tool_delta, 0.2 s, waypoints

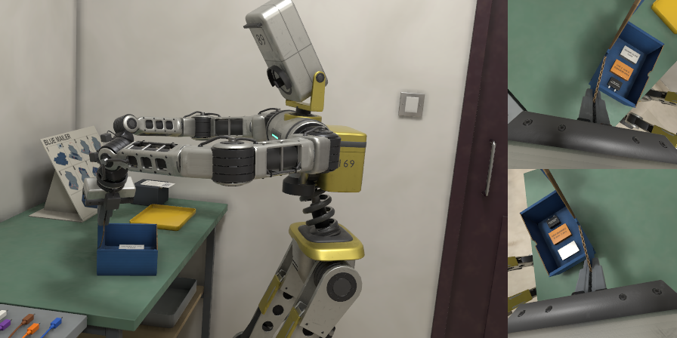R -391 415 1668, -7 87 -49, -99 0 15, 2. L -338 414 1362, -23 87 44, 88 0 47, 2. Base. Camera 1376, 1 19 98, 100 -7 0

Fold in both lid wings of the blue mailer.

R503483502483500530498 L503517502517500470498 B499500500
